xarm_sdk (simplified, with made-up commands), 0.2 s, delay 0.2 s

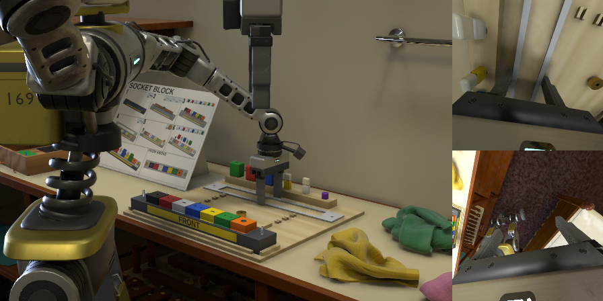R 313 -345 1229, 0 0 -100, 0 -100 0, 110. L 385 519 804, 0 0 -100, -66 -75 0, 59. Base. Camera 273 -1180 1361, 0 97 -24, 100 0 0
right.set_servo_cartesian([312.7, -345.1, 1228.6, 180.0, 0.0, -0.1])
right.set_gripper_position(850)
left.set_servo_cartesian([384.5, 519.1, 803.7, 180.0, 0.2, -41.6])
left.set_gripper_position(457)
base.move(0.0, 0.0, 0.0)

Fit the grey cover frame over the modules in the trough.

right.set_servo_cartesian([312.6, -345.3, 1228.6, 180.0, 0.0, -0.1])
left.set_servo_cartesian([360.1, 492.8, 824.5, 178.7, -0.3, -41.6])
left.set_gripper_position(402)
